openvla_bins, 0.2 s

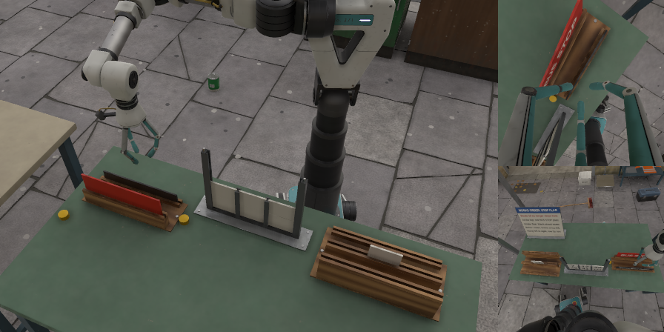R -332 -34 1451, 1 68 73, 39 -68 62, 40, tips 0 -26 200, 23 13 200, -23 13 200. Base. Camera 1223, 0 -68 -73

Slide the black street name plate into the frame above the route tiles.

118 150 156 128 128 128 58 128 128 128 128 128 128 128 128 128 128 128 128
